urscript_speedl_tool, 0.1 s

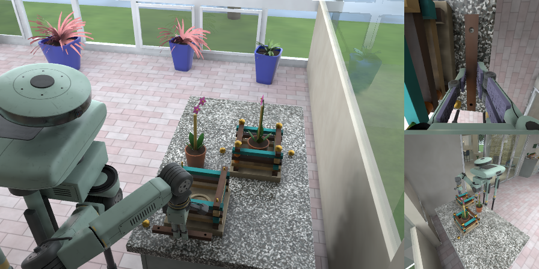R -62 899 718, 2 99 10, -17 10 -98, 19. Base. Camera 967, 0 59 81, 100 0 0

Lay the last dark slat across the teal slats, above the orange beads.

speedl(in_tool([-0.013, -0.030, -0.220, -0.04, 0.01, -0.54]), a=5)
rq_move(255)
set_base([0.000, 0.000, 0.00])
